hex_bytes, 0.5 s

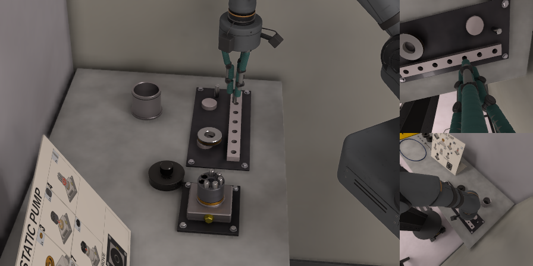R 117 940 1383, -1 100 1, -44 -1 90, 10. Camera 1880, 2 62 79, 100 -3 0

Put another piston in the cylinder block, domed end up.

BA23B56A97F77FC651F31
